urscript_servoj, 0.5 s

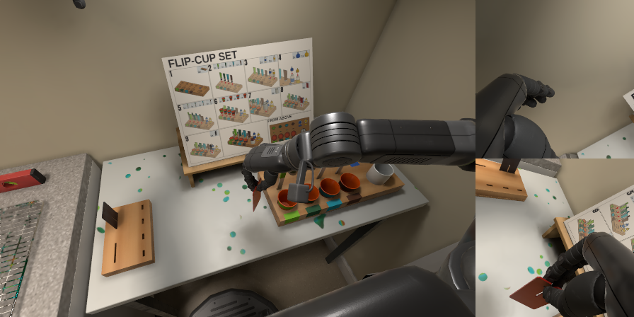R joints 70 69 -78 142 60 -58 33, 322 -151 178, 2 2 -100, 71 71 3, 0, tips 15 41 124, 23 52 126, 7 53 125, -10 43 56, -22 42 51. L joints 106 12 -55 61 56 -104 38, 582 91 513, 0 0 -100, -100 0 0, 96, tips 15 12 123, 21 -106 124, 4 -106 125, -13 -107 122, -28 -104 102. Torso joints 350. Base. Head -17 50. Camera 70 -24 617, 61 -19 -77, -29 -96 0
servoj([1.2293, 1.1960, -1.3697, 2.4763, 1.0426, -1.0043, 0.5807]) # right
rq_move(255) # right
set_thumb([0.015, 0.041, 0.124]) # right
set_index([0.023, 0.052, 0.126]) # right
set_middle([0.007, 0.053, 0.125]) # right
set_ring([-0.010, 0.043, 0.056]) # right
set_little([-0.022, 0.042, 0.051]) # right
servoj([1.8570, 0.2144, -0.9528, 1.0694, 0.9814, -1.8227, 0.6641]) # left
rq_move(0) # left
set_thumb([0.015, 0.012, 0.123]) # left
set_index([0.021, -0.106, 0.124]) # left
set_middle([0.004, -0.106, 0.125]) # left
set_ring([-0.013, -0.107, 0.122]) # left
set_little([-0.028, -0.104, 0.102]) # left
set_torso([0.350])
set_base([0.000, 0.000, 0.0000])
set_head([-0.2979, 0.8717])

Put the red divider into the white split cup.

servoj([1.1869, 1.6449, -1.3233, 2.4403, 1.2429, -0.8132, 0.3821]) # right
set_thumb([0.018, 0.059, 0.116]) # right
set_index([0.021, 0.042, 0.121]) # right
set_middle([0.006, 0.046, 0.121]) # right
set_ring([-0.010, 0.044, 0.056]) # right
set_little([-0.021, 0.042, 0.051]) # right
servoj([1.8565, 0.2149, -0.9532, 1.0675, 0.9810, -1.8213, 0.6623]) # left
set_base([0.000, 0.000, 0.0002])
set_head([-0.2975, 0.8705])
